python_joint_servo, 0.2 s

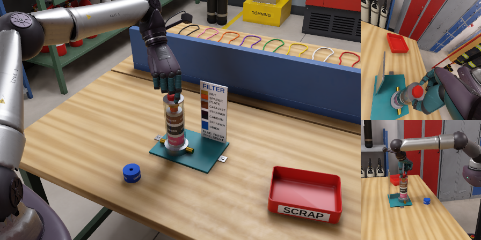R joints -46 69 -65 54 24 99 113, 601 111 206, 0 0 -100, -44 -90 0, 27, tips 15 18 125, 15 76 126, 6 44 74, -10 40 66, -21 39 59. Torso joints 711. Base. Camera -23 -532 762, 58 57 -59, 68 -73 -5
arm.servo_j([-0.795, 1.204, -1.134, 0.947, 0.424, 1.721, 1.977])
arm.gripper.move(0.027)
arm.move_thumb(0.015, 0.018, 0.125)
arm.move_index(0.015, 0.076, 0.126)
arm.move_middle(0.006, 0.044, 0.074)
arm.move_ring(-0.010, 0.040, 0.066)
arm.move_little(-0.021, 0.039, 0.059)
torso.move(0.711)
base.move(0.000, 0.000, 0.000)

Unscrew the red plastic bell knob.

arm.gripper.move(0.007)
arm.move_thumb(0.015, 0.032, 0.125)
arm.move_index(0.016, 0.062, 0.126)
arm.move_ring(-0.010, 0.040, 0.067)
